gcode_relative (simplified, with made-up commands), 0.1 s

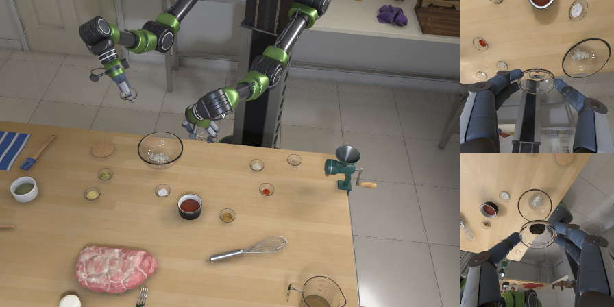R 732 -222 382, -20 17 -97, -65 -76 0, 51, tips 0 -34 145, 12 34 147, -12 35 147. L 710 50 281, -26 -3 -97, 9 -100 0, 51, tips 0 35 145, 12 -31 147, -12 -34 147. Base. Camera 1717 543 1412, -63 -24 -74, -40 91 5

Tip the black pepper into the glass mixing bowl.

T1 G91 G1 X0.0 Y0.0 Z0.0 A0.0 B0.0 C0.0 S36.9
T2 G91 G1 X0.0 Y0.0 Z0.0 A0.0 B0.0 C0.0 S35.8
M100 (base) 13.1 -28.5 1.2
